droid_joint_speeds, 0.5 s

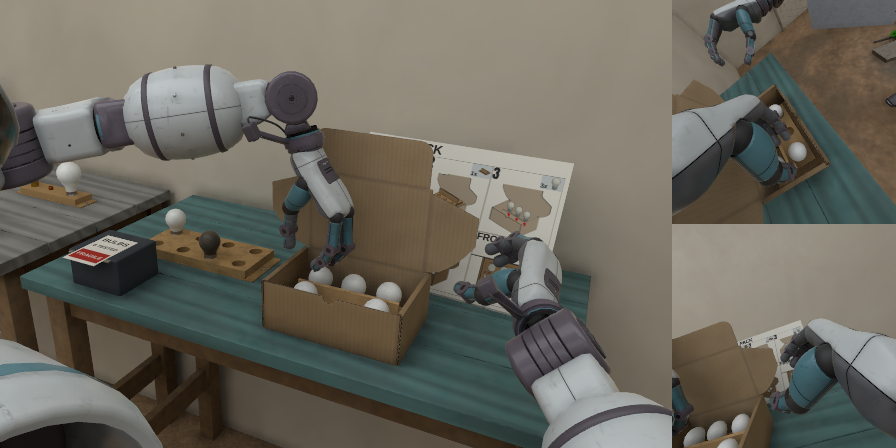R joints 69 65 -31 116 30 -20 93, 816 -259 173, 52 75 -41, 83 -32 46, 60, tips 21 18 153, 30 98 155, 6 98 154. L joints 130 29 -82 85 102 -83 -32, 788 32 144, 0 31 -95, -4 95 31, 42, tips 21 -27 153, 34 -89 155, 9 -89 154. Torso joints 276. Base. Camera 23 -446 561, 81 45 -38, 49 -87 3

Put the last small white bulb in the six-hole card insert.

[0.01, 0.01, 0.00, 0.00, 0.01, 0.00, 0.00, 0.50, 0.000, 0.000, 0.000, 0.000, 0.000, 0.000, 0.000, 0.000, 0.000, -0.04, 0.43, 0.09, 0.14, 0.05, 0.08, -0.19, 0.64, 0.000, 0.000, 0.000, 0.000, 0.000, 0.000, 0.000, 0.000, 0.000, -0.006, 0.000, 0.000, 0.000]
